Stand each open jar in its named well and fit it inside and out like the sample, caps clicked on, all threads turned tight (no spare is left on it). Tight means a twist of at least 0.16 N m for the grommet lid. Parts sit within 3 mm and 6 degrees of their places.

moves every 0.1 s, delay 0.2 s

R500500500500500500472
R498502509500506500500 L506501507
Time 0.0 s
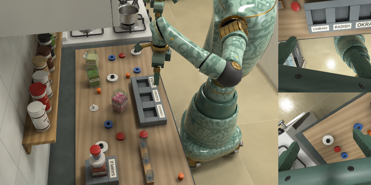C545 R523697577500600500485500401110e549639644 L519692467500600500514500599110e580661434

R495506524500516501500 L514504517
R491510538500525501500 L522507527
R489513546500530500500 L527509533
R488514549500533500500 L529510536500500499500
R488514550500533500500 L529511536
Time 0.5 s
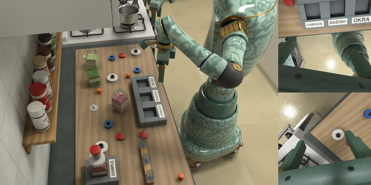C545 R519701588500600500459500409082e551641651 L526695475499600500514500599110e580662433

R488513549500533500500 L526510531
R488514549500533500500 L521507525
R488514548500533500500 L513504516
R488514548500533500500
R487514549501533500500
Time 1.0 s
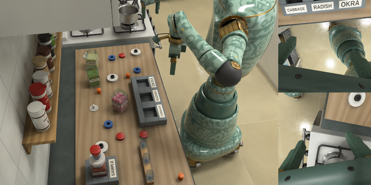C545 R513708612500600500417500444082e557647669 L537699491500600499514501599110e579661434

R488513549501533500500
R488514549500533500500 L501500500
R488514549500533500500
R489512543501529500500
R491510535501524501500
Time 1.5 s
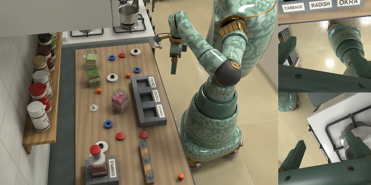C545 R505716640501600499400501509082e564654680 L539700493500600500514500599110e579661434

R494506522500515501500
hold
hold
hold
hold
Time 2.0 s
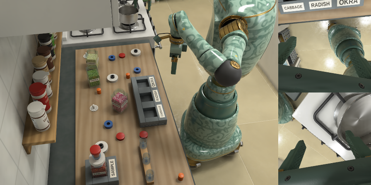C545 R501720654500600500408500539082e567658684 L539700493500600500514500599110e579661434

hold
hold
B502502502
B505506505
B509510509
B513514513
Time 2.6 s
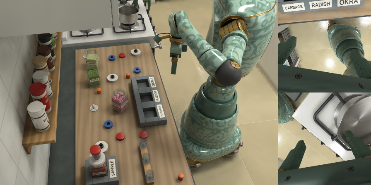C545 R500720653500600500407500538082e566658684 L539700492500600500514500599110e579661434

B516518516
R500500500 B518521519
B520524522
B523527524
B525529526
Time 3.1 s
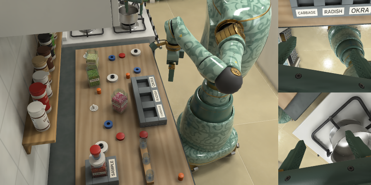C545 R486720637500600500405500533082e552658673 L534700479500600500508500600110e577661424

B526530527
B527532528
B528533529
B528533529
B528532530
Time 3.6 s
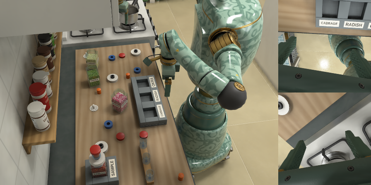C545 R464720609500600500403500523082e527658652 L527700456500600500498500600110e576661406

B527531528
B525530526
B523528525
B522525523
B519522520
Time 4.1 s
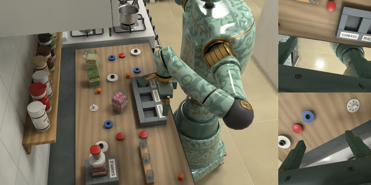C545 R444720577500600500401500513082e502658626 L523700431500600500488500599110e577661387

B517519517
R501499501 B514516514
B510512511
B507508507
B503504504
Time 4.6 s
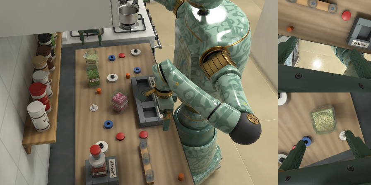C545 R434720555500600500400500506082e487658607 L522700415500600500481500598110e579661374

hold
hold
hold
hold
R501510498500501500500
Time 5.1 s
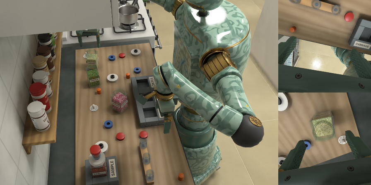C545 R433720552500600500400500505082e484658603 L522700413500600500480500598110e579661371

R502521497500502500500
R502529498500502500500
R501531500
R500527500
R500520500
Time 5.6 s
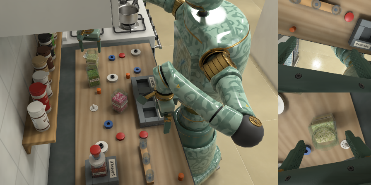C545 R433730551500600500400500507082e483662602 L522700413500600500480500598110e579661371

R501510500
hold
hold
hold
hold
hold
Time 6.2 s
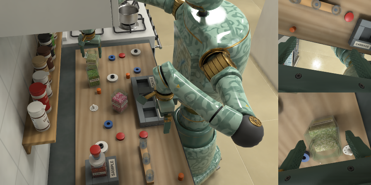C545 R433737551500600500400500507082e483666602 L522700413500600500480500598110e579661371

R500499500
hold
hold
R500499500500500500460
R500499500500500500460
R501500501500500500460
R501500501
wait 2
R500499500500500500483
hold
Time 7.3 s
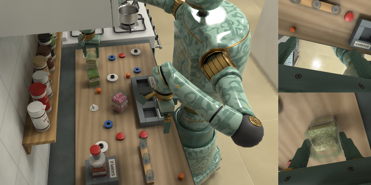C545 R433737551500600500400500507057e483666602 L522700413500600500480500598110e579661371

R500497500 L501500498
R500483500 L503500486
R501465499 L505500473
R502451498 L506500468
R504445496 L506500471
R510448489500499500500 L503500482
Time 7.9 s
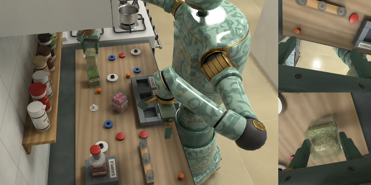C545 R433727551500600500400500507058e483663602 L523700406500600500480500598110e583665371

R518455480500498500500
R525464471500497500500
R531471464500497500500
R534479461500497500500
R535484460500497500500
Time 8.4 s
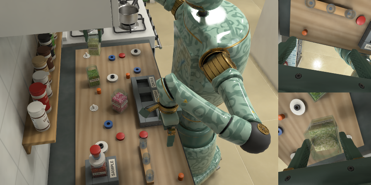C545 R442704542500600500400500504058e485650601 L524700400500600500480500598110e587669372

R535488459500497500500
R535491458500497500500
R535494458500496500500
R536497459500496500500
R536499459499497500500
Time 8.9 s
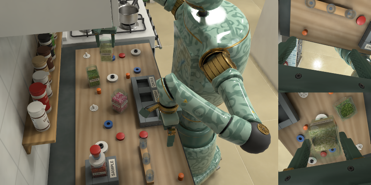C545 R460698520500600501400500499058e482645591 L524700400500600500480500598110e587669372

R536500458499497500500
R536502458500496499500
R535504458500496499500
R535506458499497500500
R535508459499497500500
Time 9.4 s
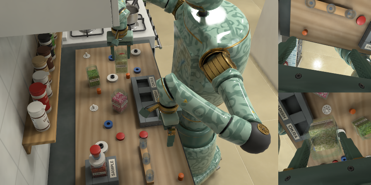C545 R480698498500600501400500492058e479644573 L524700399500600500480500598110e587669372

R535510459499497500500
R534513459499497500500
R533516460500497500500
R532520461500496500500
R530526464499497500500
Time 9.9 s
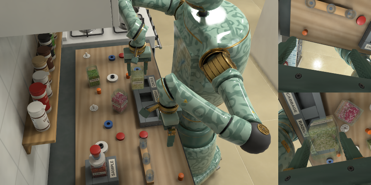C545 R499704477500600500401500486058e480646550 L524700399500600500480500598110e587669372

R527530468499498500500
R518532478
R509529489499499500500
R503517496
R501505500
